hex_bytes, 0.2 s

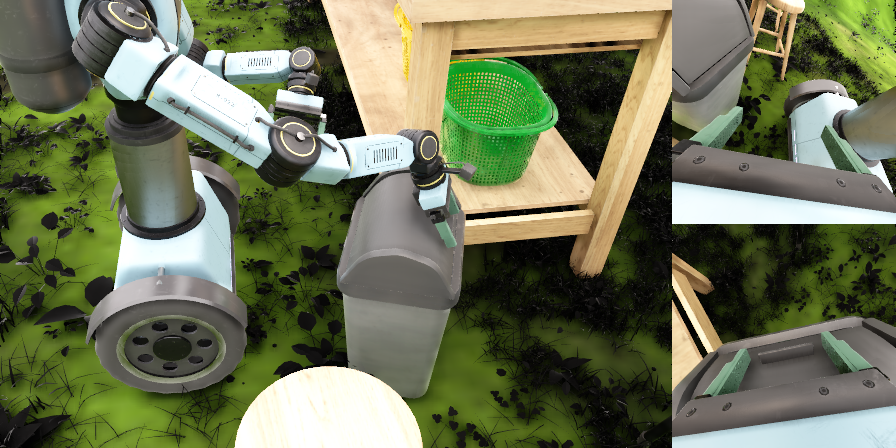R 256 899 1049, 44 89 -9, -19 0 -98, 100. L -94 860 1298, -12 55 -83, -98 -19 2, 110. Camera 1360, 1 65 76, 100 -1 0

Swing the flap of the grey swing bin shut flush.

8397FE6378008008000078008007FF800800800000
